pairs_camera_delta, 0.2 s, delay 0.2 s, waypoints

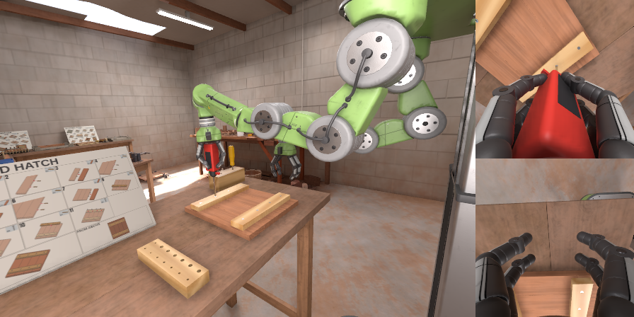R 216 73 978, 5 98 21, 74 10 -67, 63, tips 19 -39 146, 18 40 146, -18 39 146, -18 -39 146. L -97 24 838, 10 97 24, -99 12 -8, 17, tips 22 15 144, 18 -18 145, -18 -15 145, -18 18 145. Base. Camera 364, -6 -98 -21

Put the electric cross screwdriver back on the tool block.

R: position x=+0 y=+0 z=-1 rotation rx=-0.5 ry=+0.0 rz=+0.0 grip=+1 thumb thumb_x=+0 thumb_y=+0 thumb_z=+0 index index_x=+0 index_y=+0 index_z=+0 middle middle_x=+0 middle_y=+1 middle_z=+0 ring ring_x=+0 ring_y=-1 ring_z=+0 | L: position x=-12 y=-27 z=-16 rotation rx=-0.1 ry=+0.7 rz=+0.2 grip=-15 thumb thumb_x=-4 thumb_y=-29 thumb_z=-17 index index_x=-1 index_y=+44 index_z=-28 middle middle_x=-1 middle_y=+42 middle_z=-29 ring ring_x=-1 ring_y=-42 ring_z=-27 | base forward=+0 left=+0 turn_left=+0.0
